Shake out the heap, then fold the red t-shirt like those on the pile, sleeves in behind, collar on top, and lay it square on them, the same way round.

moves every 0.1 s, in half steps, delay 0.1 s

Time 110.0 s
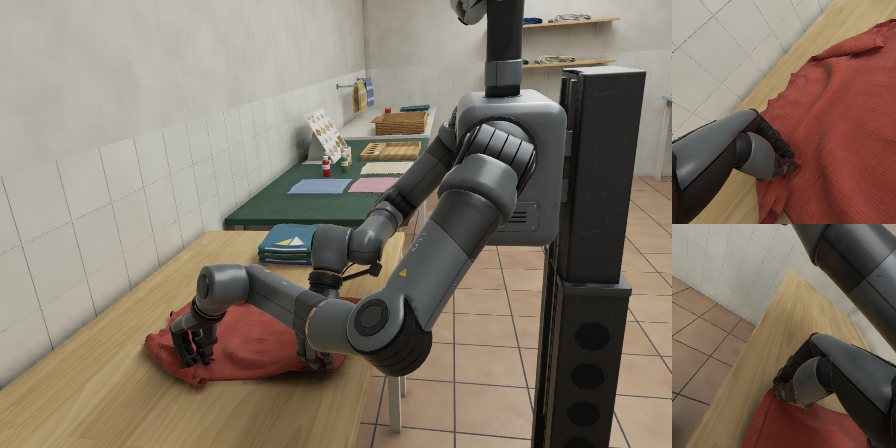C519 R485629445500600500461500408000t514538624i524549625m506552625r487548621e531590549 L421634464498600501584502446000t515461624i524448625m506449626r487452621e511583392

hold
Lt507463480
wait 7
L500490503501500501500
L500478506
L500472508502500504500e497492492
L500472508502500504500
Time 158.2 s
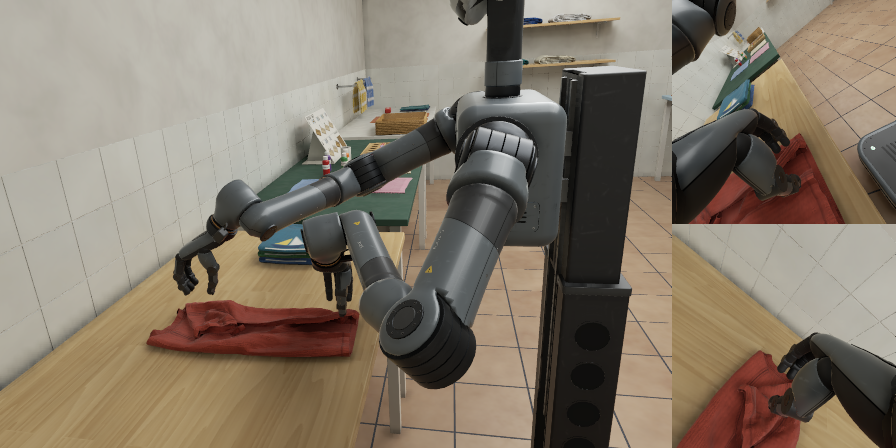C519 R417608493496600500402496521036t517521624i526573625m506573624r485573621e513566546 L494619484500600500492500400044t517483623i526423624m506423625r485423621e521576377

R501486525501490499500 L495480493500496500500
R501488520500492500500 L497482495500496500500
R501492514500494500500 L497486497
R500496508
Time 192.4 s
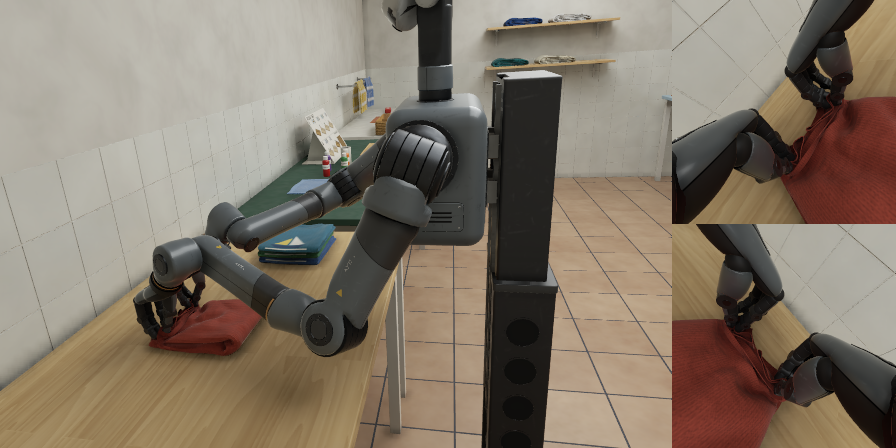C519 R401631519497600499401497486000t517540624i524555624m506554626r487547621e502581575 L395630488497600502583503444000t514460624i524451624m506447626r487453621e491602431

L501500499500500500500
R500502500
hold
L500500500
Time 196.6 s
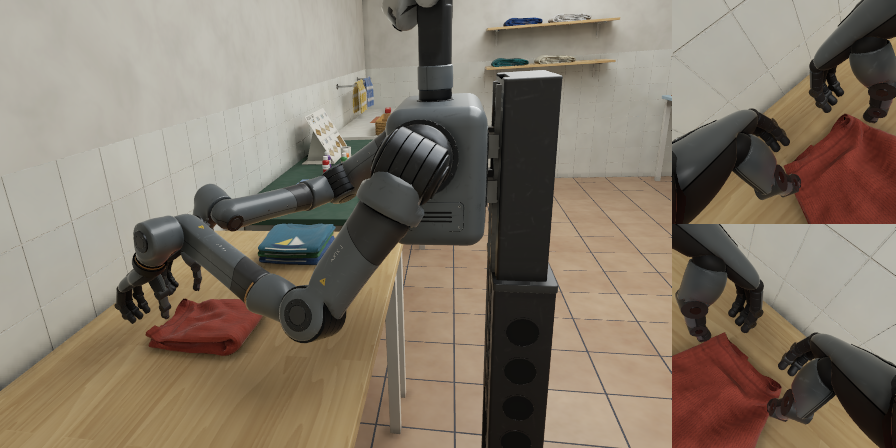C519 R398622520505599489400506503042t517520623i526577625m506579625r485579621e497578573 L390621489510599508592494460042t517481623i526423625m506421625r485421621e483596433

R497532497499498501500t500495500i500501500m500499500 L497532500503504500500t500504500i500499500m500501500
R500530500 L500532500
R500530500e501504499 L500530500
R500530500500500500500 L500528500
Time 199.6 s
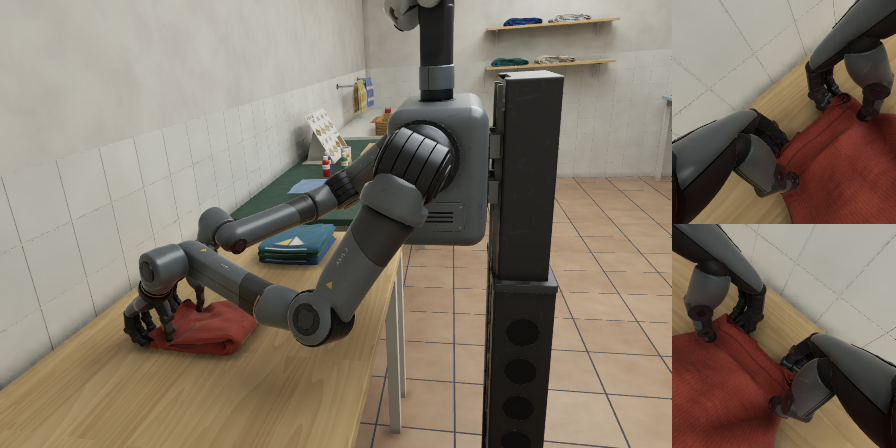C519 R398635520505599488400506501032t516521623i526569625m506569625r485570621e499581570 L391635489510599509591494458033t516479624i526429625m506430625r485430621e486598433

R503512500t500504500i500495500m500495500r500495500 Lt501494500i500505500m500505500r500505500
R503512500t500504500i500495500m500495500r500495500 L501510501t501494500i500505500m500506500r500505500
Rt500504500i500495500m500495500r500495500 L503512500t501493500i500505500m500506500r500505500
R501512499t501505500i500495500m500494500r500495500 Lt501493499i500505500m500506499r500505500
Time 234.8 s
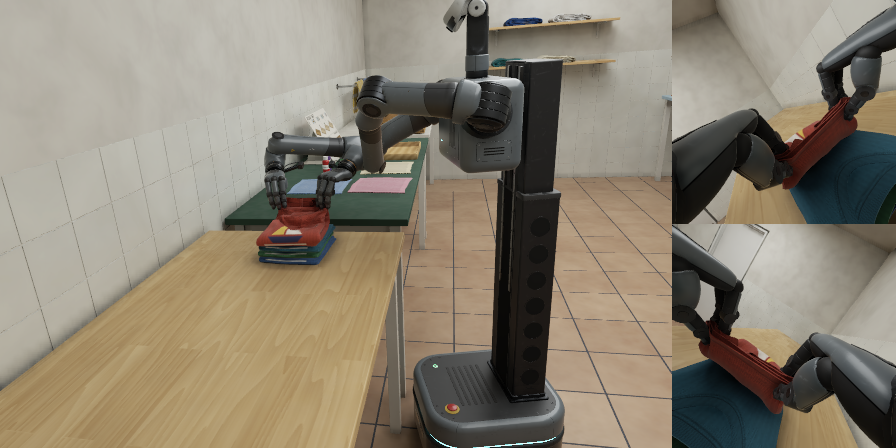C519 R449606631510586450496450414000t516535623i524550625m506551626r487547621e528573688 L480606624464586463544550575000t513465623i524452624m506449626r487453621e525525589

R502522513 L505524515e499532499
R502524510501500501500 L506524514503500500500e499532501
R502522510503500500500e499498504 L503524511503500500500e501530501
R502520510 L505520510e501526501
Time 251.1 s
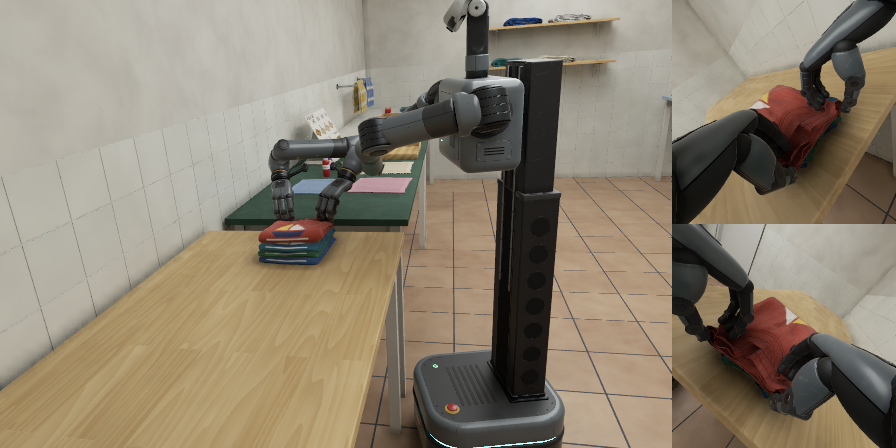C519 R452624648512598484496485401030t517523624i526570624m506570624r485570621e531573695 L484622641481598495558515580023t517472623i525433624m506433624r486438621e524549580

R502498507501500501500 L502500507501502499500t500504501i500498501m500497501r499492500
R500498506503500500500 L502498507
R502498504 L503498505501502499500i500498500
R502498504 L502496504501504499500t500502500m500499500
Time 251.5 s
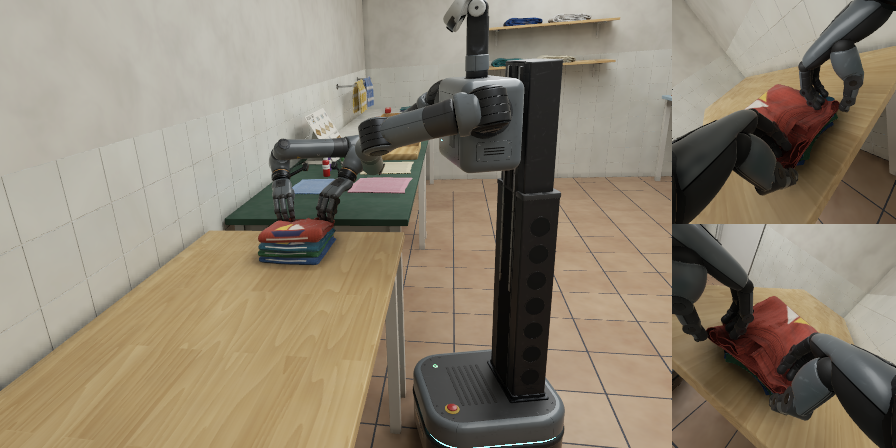C519 R453623650512598486496486401030t517523624i526570624m506571624r485570621e531573695 L484622643482598496559514580028t517475624i526431625m506430625r485431621e524549581

R502496504503502500500 L500494503
R500494503 L503494503501502499500e497490500
R501492501 L503494503501502499500
R501492501 L501494501
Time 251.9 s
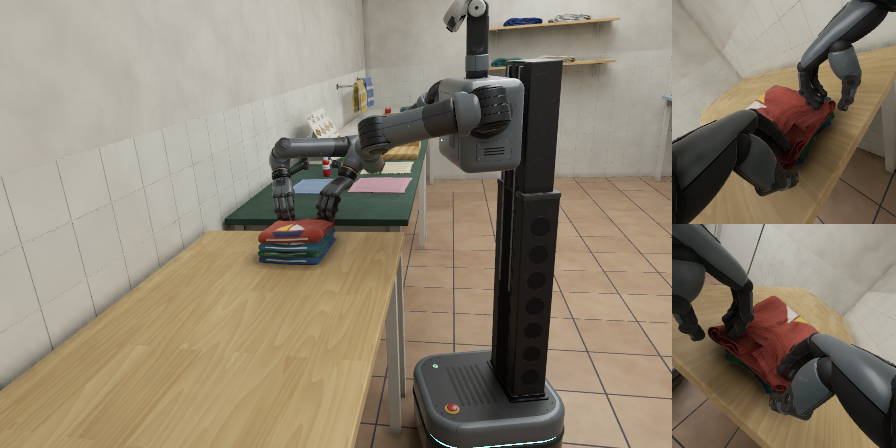C519 R453623651512598487495487401030t517523624i526570624m506570624r485570621e531573696 L485621644483599497561513578030t517477624i526430624m506430625r485430621e523548581

R501494501500502500500 L501494501500502500500
hold
hold
hold
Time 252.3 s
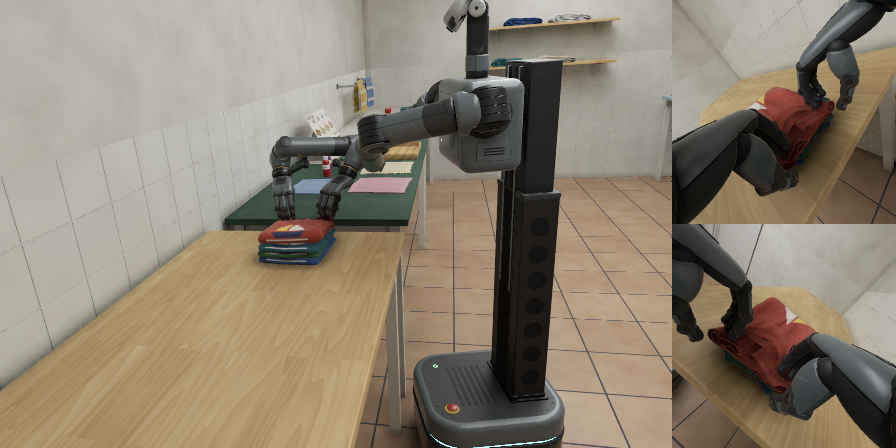C519 R453621651511598487494487401030t517523624i526570624m506570624r485570621e532573697 L485620644483599498562512578030t517477624i526430624m506430625r485430621e523547581

R500490500t500494500i501507500m500506500r499506500 L500494500t500505500i500495500m500495500r499495500
R501478501t500497500i500504500m500503500r500503500 L501486499500502500500t500507500i501492500m500493500r499492500
R501466501t500492500i501508500m500507500r499507499 L503476500
R501460501501500501500t500489500i501510500m500510500r499511499 L503472500500502500500t500504500
R501456501t500489500i501510500m500510500r499510500 L501472501500504500500i500499500
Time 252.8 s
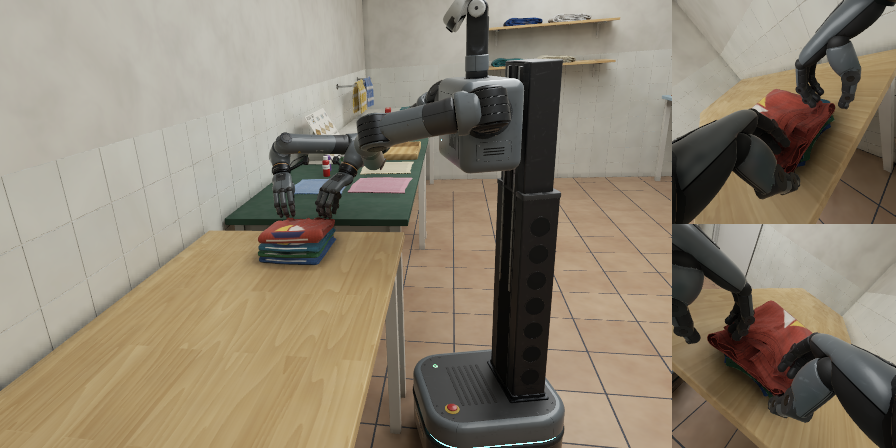C519 R453616651511598487494487401043t517518624i526577624m506576624r485576621e532571699 L485616644483599498563513577043t517483624i526423624m506423625r485423621e522545579

R503456503504502501500 L500472500500506500500
R503456503 L500470497500508500500
R504456504503502500500 L501470496499508499500
R503456505504502501500 L501472496499508499500
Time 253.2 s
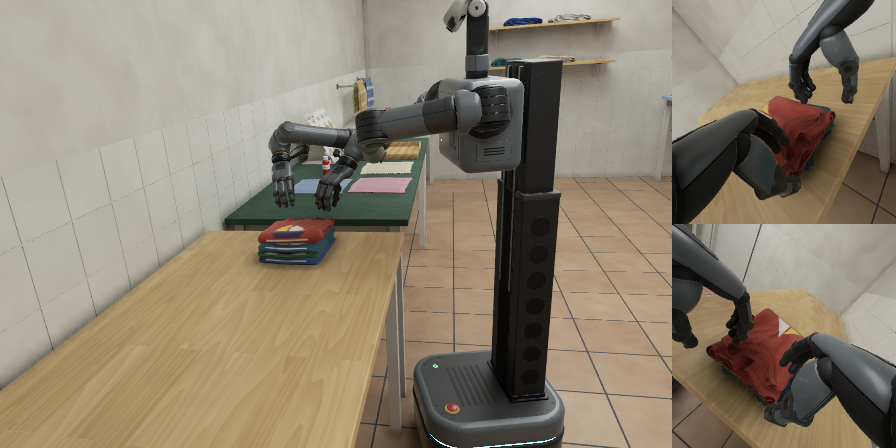C519 R454608652510599489493490401059t517509624i527585624m506585624r484585621e532570701 L485611644483599499566512574045t517484624i526422624m506423625r485422621e521542577

R503456505504502501500e499480516 L500472497499508499500e494476489
R502458507503502500500 L500472497497508500500
R503458508503502500500 L500472494497508500500
R503456508504502501500 L501472493499508499500
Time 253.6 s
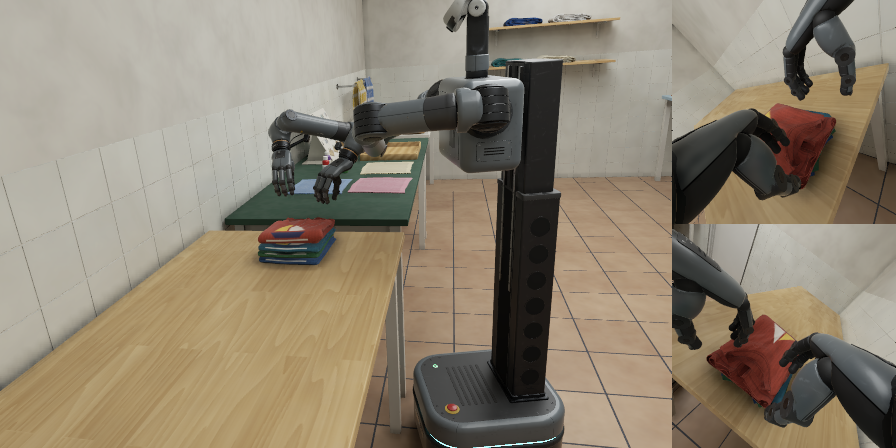C519 R454598653510599491491492401060t517508624i527585624m506585624r484585621e532566704 L485605643483599498570513570045t517484624i526422624m506423625r485422621e520538575

R502456510504502501500 L498470490499508499500
R503460508504502501500 L500472492499508499500
R503464508 L498476493499508499500
R502472507503502500500 L500482494
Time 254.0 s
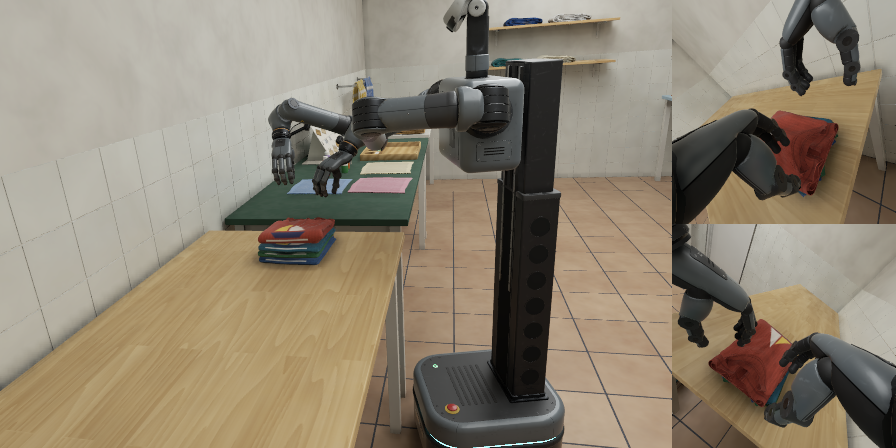C519 R455589655508599494490495401060t517508624i527585624m506585624r484585621e532563707 L485599641484599498574513565045t517484624i526422624m506423625r485422621e519534571

R502478507 L498486496499504501500
hold
hold
R500500500
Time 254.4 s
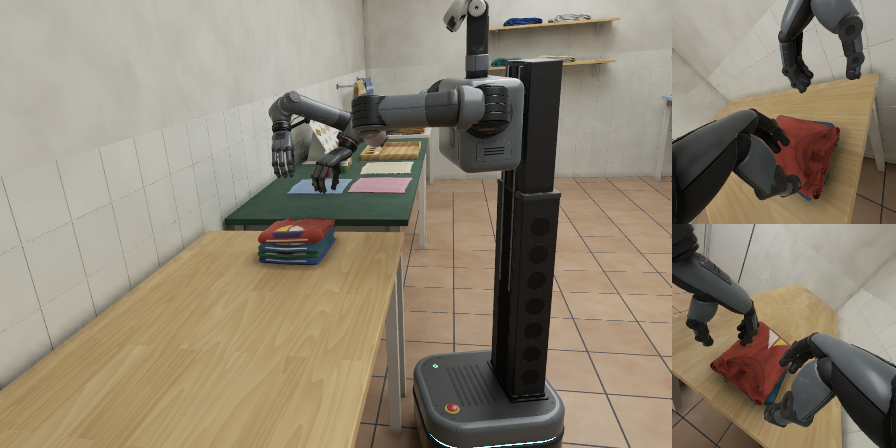C519 R455584656508600496489496401060t517508624i527585624m506585624r484585621e532561708 L485596640483599498577514563045t517484624i526422624m506423625r485422621e519532569

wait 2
Lt516494501i501489500m500495501r500499500
Lt542472493i503468495m500475502r499489501
Lt552450477i506447482m500453496r497466498
Lt536436461i505453477m500439481r495449487
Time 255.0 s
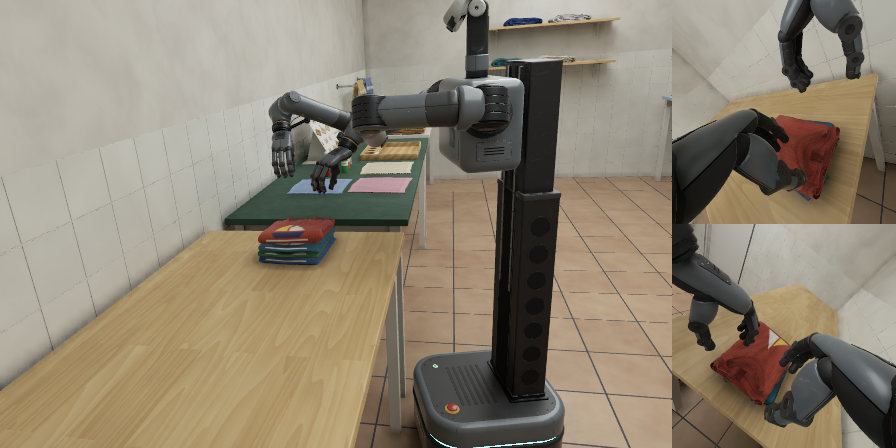C519 R455585656508600495489496401060t517508624i527585624m506585624r484585621e532561707 L485596640484599498576514563049t547469622i528400623m506407628r484415622e519532569

Lt503439457i504469478r495449476
Lt485459472i502486487m500477485
Lt486481488i501493493m500490491
Lt496495497m500493493r499495495
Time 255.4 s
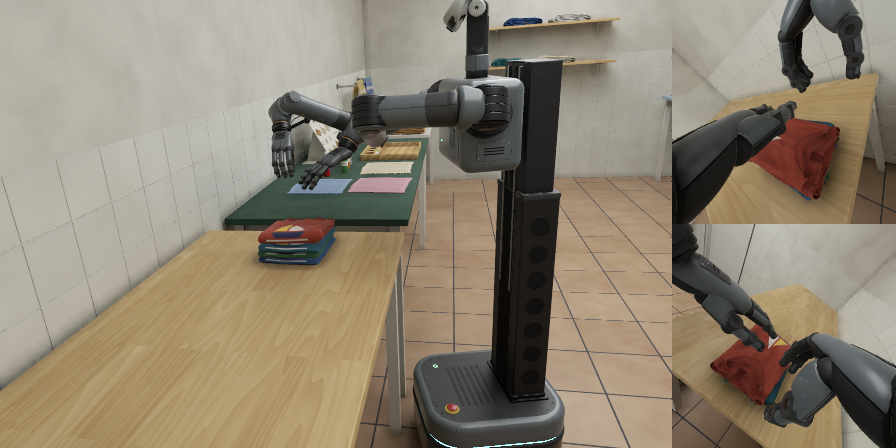C519 R455585656508600495489496401060t517508624i527585624m506585624r484585621e532561707 L485596640484599498576514563030t567404578i533360599m506355609r479361602e519532569

L500500497t496497498m500495495
L498502490499504501500m500497497
L495504482497510503500t496498499
L491506471496514504500t499499500
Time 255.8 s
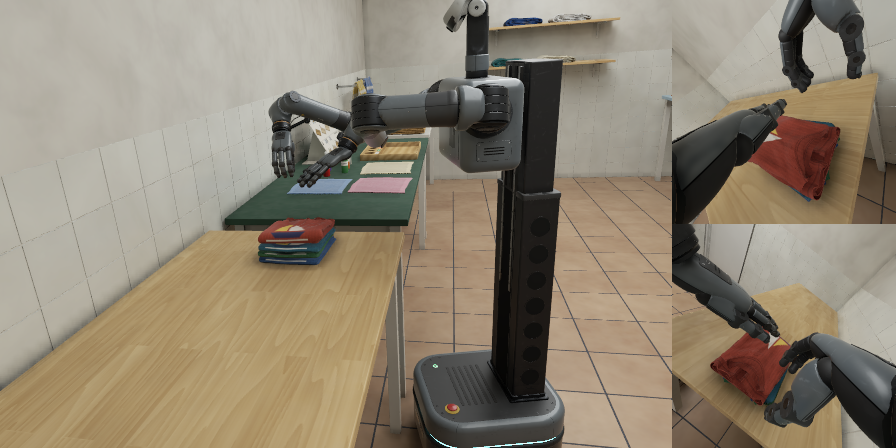C519 R455585657508600495489496401060t517508624i527585624m506585624r484585621e532561707 L485596640483599497577515562029t560398574i533357597m506348602r478355597e519532568

L488508465495518506500t499500500r500500499e498484463
L486510461492520506500e499482465
L485510463492520506500t499500500r500500499e501484466
L487512464493518507500
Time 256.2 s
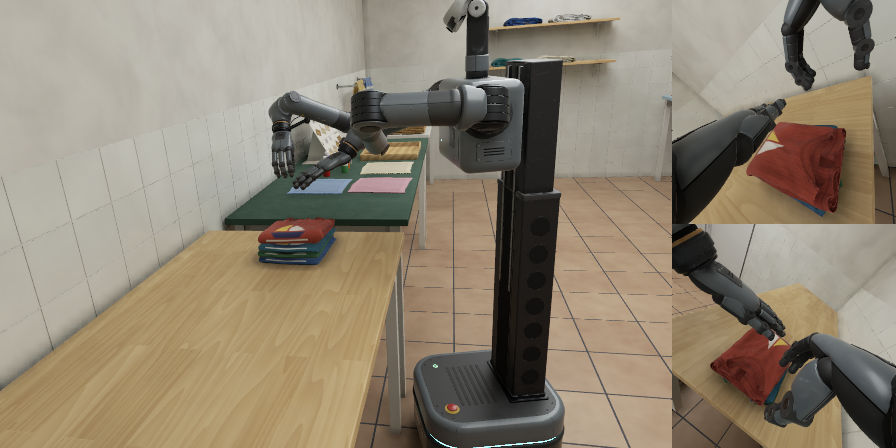C519 R455585656508600495489496401060t517508624i527585624m506585624r484585621e532561707 L482598633479598495584521551029t560398574i533357597m506347601r478356597e519529561

L485512465493518507500t498499500
L484512464495520506500t499499500r500500501
L484512464495520506500t501500500
L484514464493520507500t501500500
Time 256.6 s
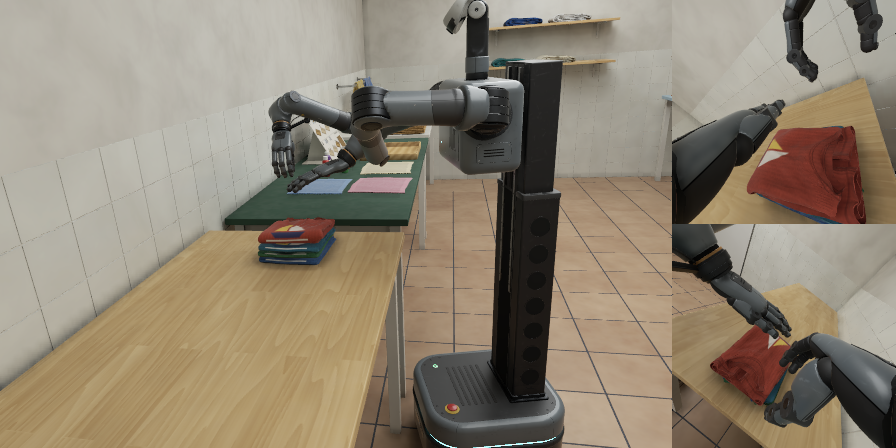C519 R455584656508600495489496401060t517508624i527585624m506585624r484585621e532562708 L478600625473596494589527537028t558397574i533357596m506347601r478355596e519527553

L484514464495518509500
L482514463498518509500t499500500e508490461
L481516464499518510500e508490461
L479516463499520510500e509492463
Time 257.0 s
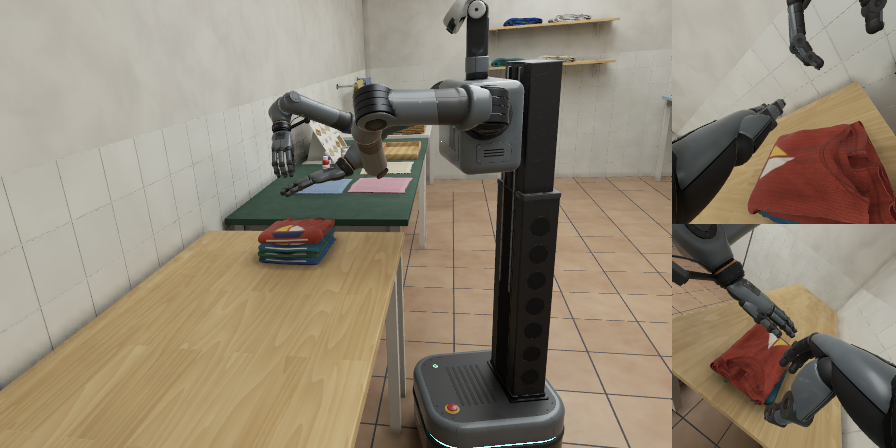C519 R455584656508600495489496401060t517508624i527585624m506585624r484585621e532562708 L474603617466594495591534522029t559397574i533357596m506347601r478356597e520526544

L479518463498520509500
L477516463498520509500
L477518463499518510500
L478520464499518510500
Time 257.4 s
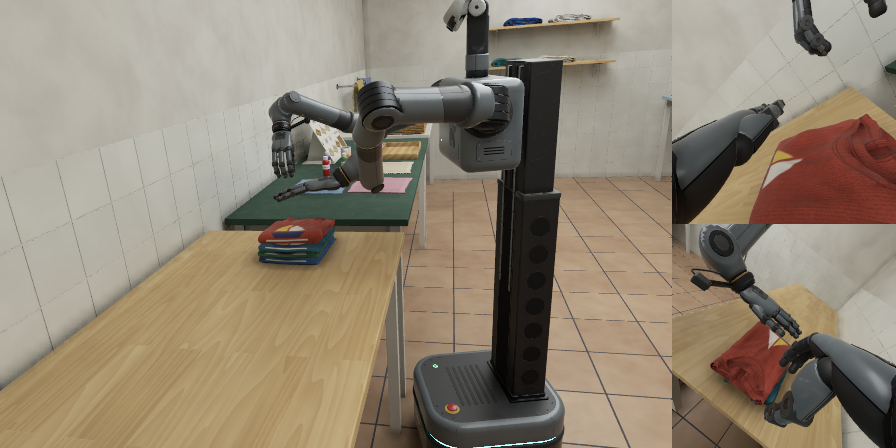C519 R455585656508600496489496401060t517508624i527585624m506585624r484585621e532561707 L469607610459591499591541508029t558397574i533357596m506347601r478356597e522525536

L480520469499520510500
L480520471499520510500
L481524473499518510500
L482526476500518508500e515530465
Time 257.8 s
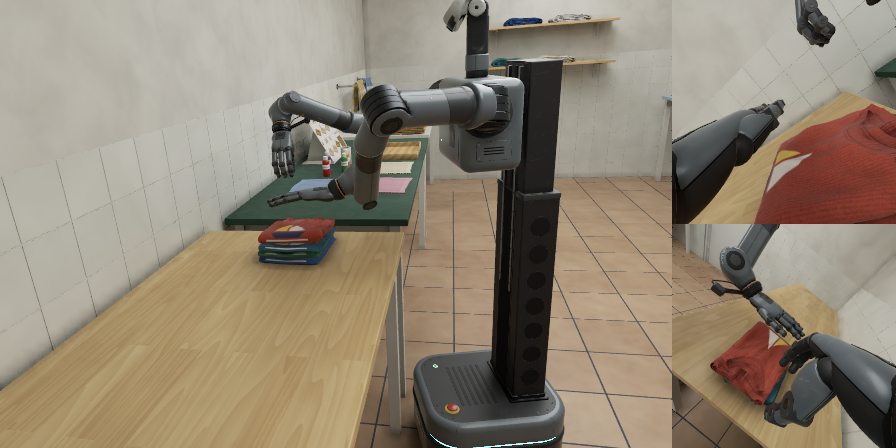C519 R455585656508600495489496401060t517508624i527585624m506585624r484585621e532561707 L464611603452588504588548494029t558397574i533357596m506347601r478356597e525527529

L483530480499516507500e514538469
L485534484500512506500e511542478
L488536487502508504500e512548481
L490532491502504504500e509536487
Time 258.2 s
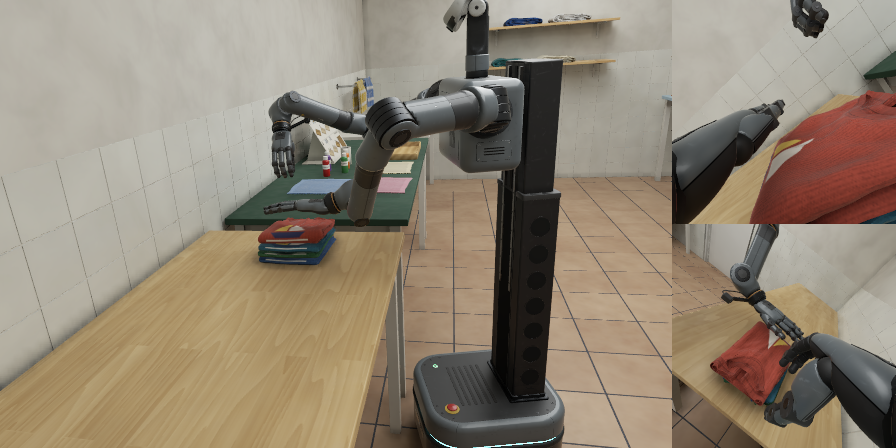C519 R455585656508600496489496401060t517508624i527585624m506585624r484585621e532561707 L460617598448585510584553484029t558397574i533357596m506347601r478356597e528534523

L493524493500504503500
L499522499
L500518500501500501500
L501520501
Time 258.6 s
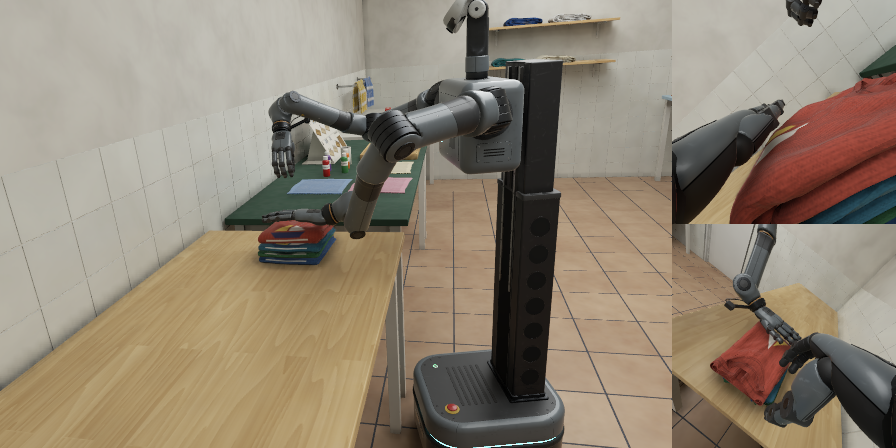C519 R455584656508600495489496401060t517508624i527585624m506585624r484585621e532562707 L459623597447584511582554481029t558397574i533357596m506347601r478356597e529540522

L500520500
L500518500
L500518500
L500518500
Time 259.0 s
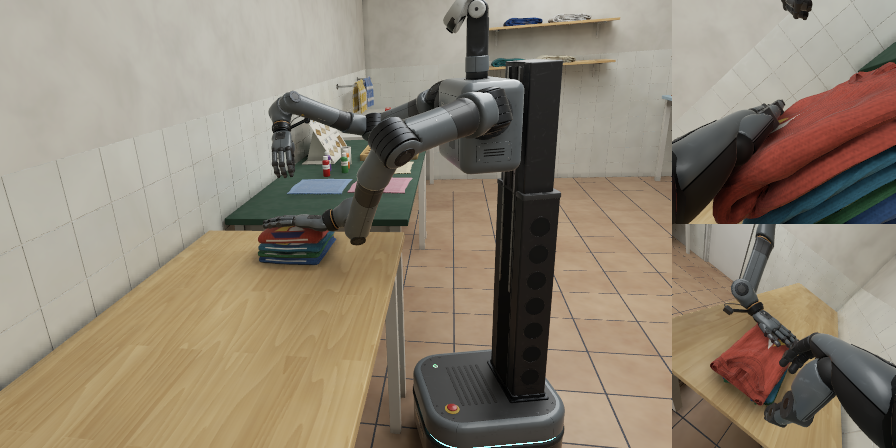C519 R455584656508600496489496401060t517508624i527585624m506585624r484585621e532562708 L459628597447584512582555482029t558397574i533357596m506347601r478356597e529544523

L500516500e496506510
L500514500
L500510500
L503512500
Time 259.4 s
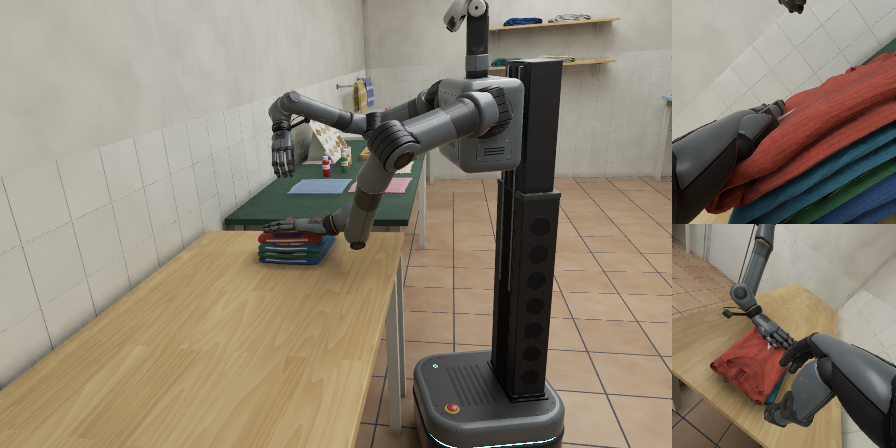C519 R455584656508600496489496401060t517508624i527585624m506585624r484585621e532561707 L458631597447584512582555482029t558397574i533357596m506347601r478356597e528546525

L501508501
L500504500
hold
Lt499499500
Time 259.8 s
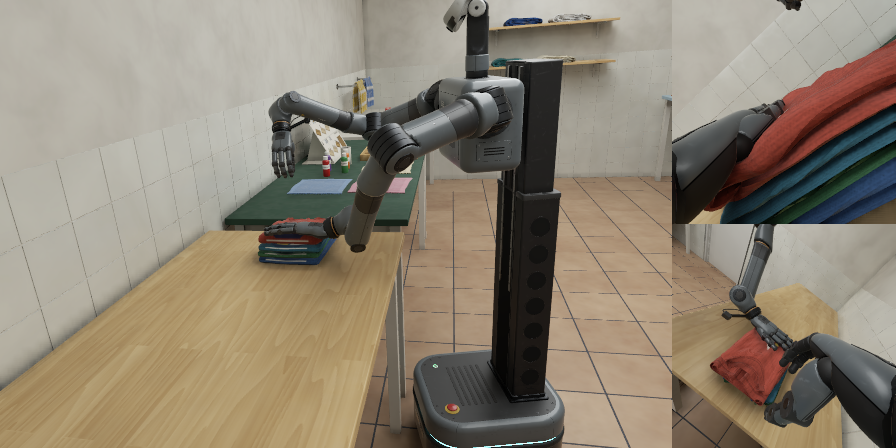C519 R455585656508600496489496401060t517508624i527585624m506585624r484585621e532561707 L459633597447584512582555482029t558397574i533357596m506347601r478356597e528547525

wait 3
L500500500t501500500
hold
Lt501500500
hold
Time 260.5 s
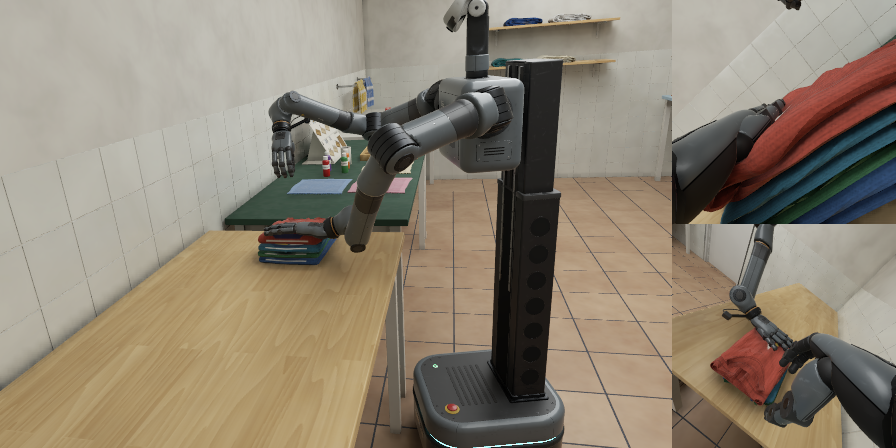C519 R455585656508600496489496401060t517508624i527585624m506585624r484585621e532561707 L459633597447584512582555482029t560397574i533357596m506347601r478356597e528547525

hold
hold
L500506500t498500500
L500512500
L500514500
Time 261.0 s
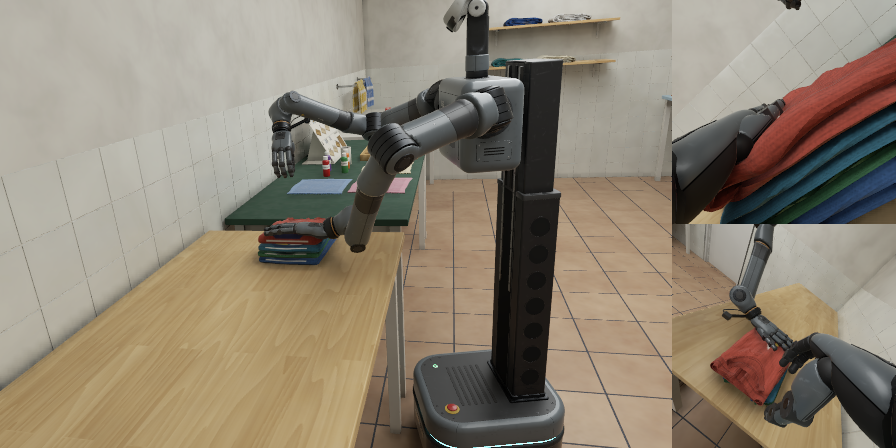C519 R455585656508600496489496401060t517508624i527585624m506585624r484585621e532561707 L459633597447584512582555482028t559397574i533357596m506347601r478356597e528547525

L501514499e505518497
L501514499t500499500e508520494
L500512497e508520494
L500512497
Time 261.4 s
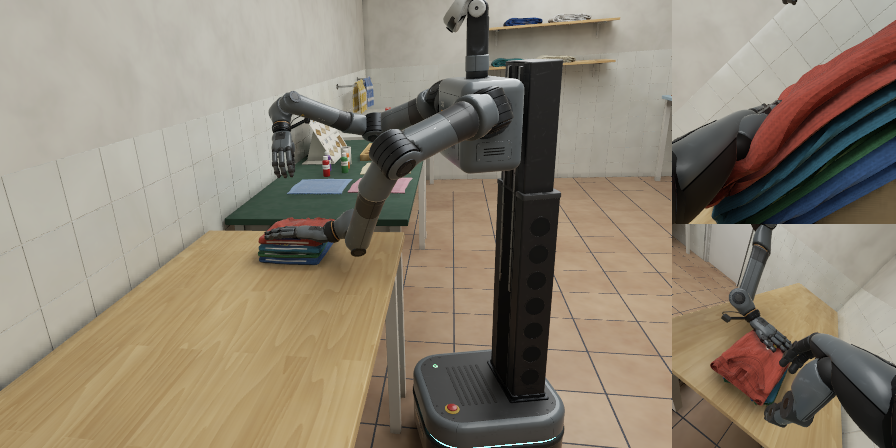C519 R455585656508600495489496401060t517508624i527585624m506585624r484585621e532561707 L459636597447584512582555482028t557397574i533357596m506347601r478356597e529551525

L499510499
L499510499t500500501
hold
L500504497t501501501
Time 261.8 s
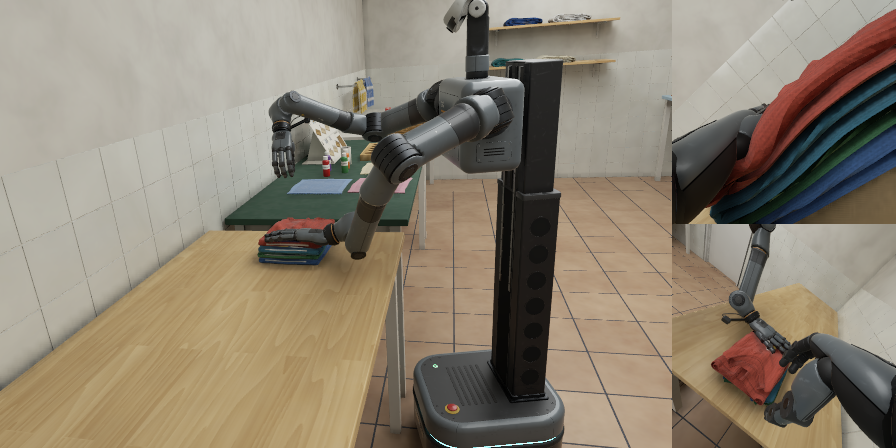C519 R455584656508600495489496401060t517508624i527585624m506585624r484585621e532561707 L458638596447584512582555482028t558397574i533357596m506347601r478356597e530553525

Lt498500500
Lt501500500
Lt499500500
hold
L500502500
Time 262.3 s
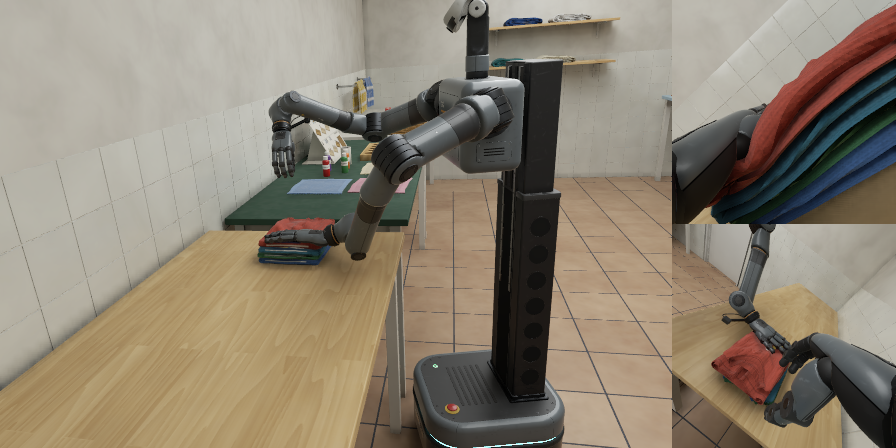C519 R455584656508600495489496401060t517508624i527585624m506585624r484585621e532561707 L458639596447584512582555482029t557397574i533357596m506347601r478356597e530553524

hold
Rt500498500i500502500m500502500r500502500 Lt501500499
Rt500493500i501507500m500508500r499508500 L500498503
Rt500487500i501512500m500513500r499513500 L500494503
Rt500484499i501516500m500516500r499513500 L500492506
Rt500485498i501514499m500515500r499511500 L500490506
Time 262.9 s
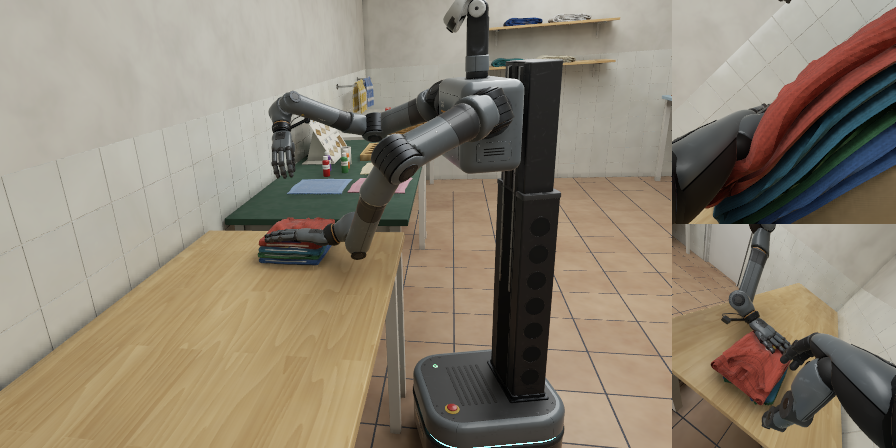C519 R455585656508600496489496401079t517499624i528594624m506595624r483595621e532561707 L459638596447584512582555482028t558397573i533357596m506347601r478356597e530553524

Rr499508500 L502486507
Ri500503499r499507500 L500482506
L500480503
L501478501
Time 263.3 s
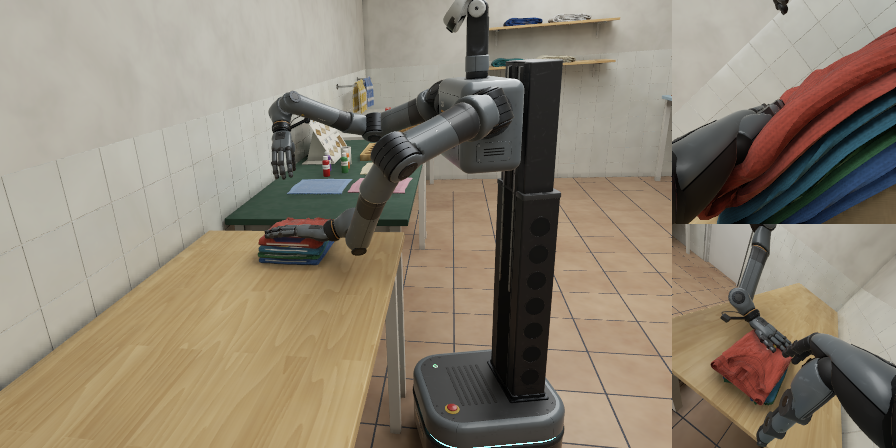C519 R455585656508600495489496401096t517487622i529606623m506607625r482606621e532561707 L459635598447584512582555482028t558397573i533357596m506347601r478356597e530552524

L501472501e497480497
L500468500
R503498503500502500500 L501470499499500499500
R509496505500504500500 L504470496500500497500
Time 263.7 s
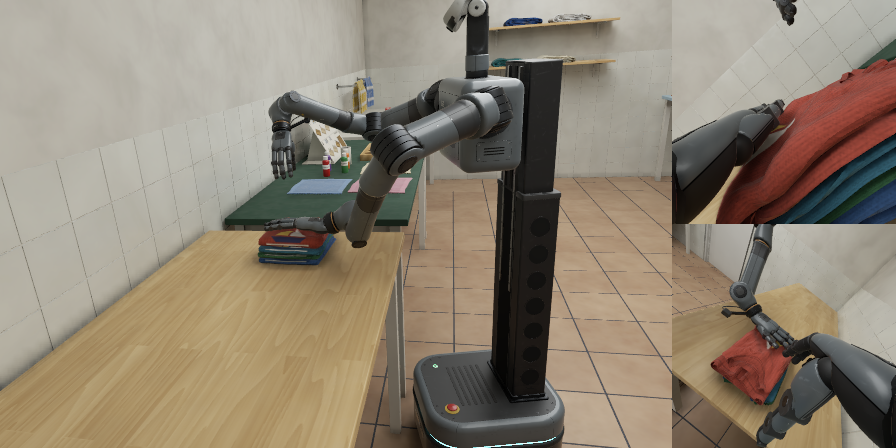C519 R455585656509600495489496401096t517487622i529606623m506607624r482607621e532561707 L459629598447584511582554482029t558397573i533357596m506347601r478356597e530548523

R512492508500506503500 L507462493500500494500
R516492509500506503500 L509456490500500494500e506458481
R518492510500506500500 L512454489497502495500
R515490510500506500500 L513456488498502493500
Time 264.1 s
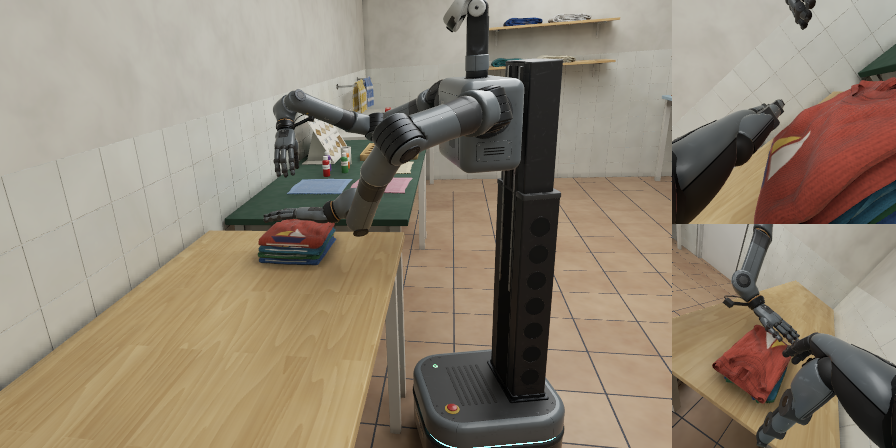C519 R458583658507600495485496401096t517487622i529606623m506607624r482607621e535562711 L461620596450586511584551481029t558397573i533357596m506347601r478356597e531541519

R513492509500506500500 L513458485498504490500
R515492510500506500500 L513460482497504489500
R515492510500508500500 L516460479497506489500
R515490510500508500500 L517462478497506489500e524448476
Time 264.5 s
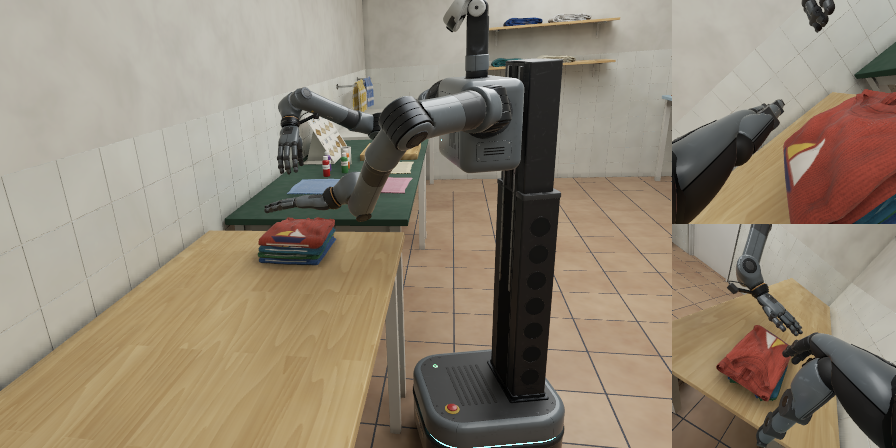C519 R461581660507600495480496402096t517487622i529606623m506607624r482607621e538563714 L464612593457589511587545478029t558397573i533357596m506347601r478356597e534532514

R516492512501506501500 L517462478497506489500
R516490512501506501500 L518462476495506488500
R515492510500506500500 L518464473495506488500
R516492509500506500500 L520464472497506489500
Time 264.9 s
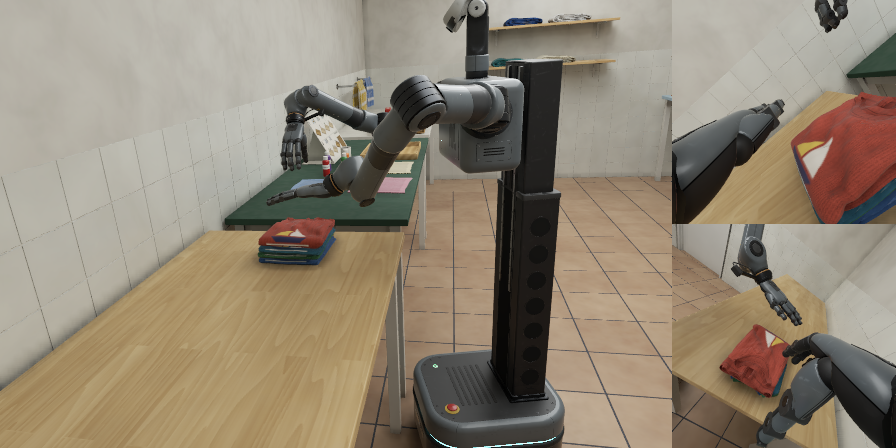C519 R464579663506600495475497403096t517487622i529606623m506607624r482607621e542563718 L468603588465593510589536472029t558397573i533357596m506347601r478356597e540521508

R515492510499506501500 L521466470497506489500
R515490510499508501500 L522466469497506489500
R515490510500508500500 L524468467497506489500e547474475
R515492510500506500500 L525468466497506489500e551480473
